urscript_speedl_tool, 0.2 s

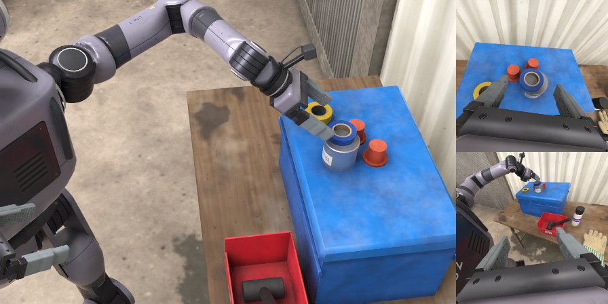R -293 782 552, 67 46 58, 65 1 -76, 94. L 194 878 910, 76 64 -6, -7 -2 -100, 94. Camera 1960, 0 73 68, 100 1 0

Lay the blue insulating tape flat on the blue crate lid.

speedl(in_tool([0.000, 0.000, 0.000, 0.00, 0.00, 0.00]), a=5) # right
rq_move(0) # right
speedl(in_tool([0.002, 0.001, 0.004, 0.00, 0.00, 0.00]), a=5) # left
rq_move(1) # left
